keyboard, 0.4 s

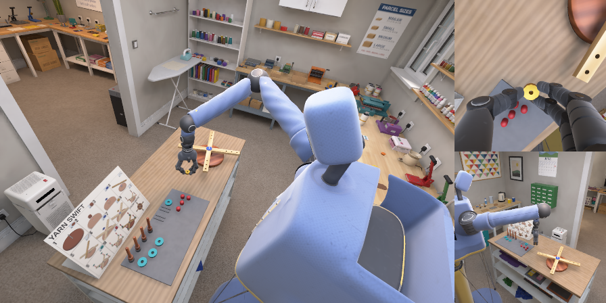R -125 959 895, 0 100 0, 94 0 33, 19, tips 0 -22 176, 15 21 178, -15 17 178. Base. Camera 1093, 8 65 76, 99 -13 0

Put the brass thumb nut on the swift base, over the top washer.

> d41 r15 w84 q15 x15
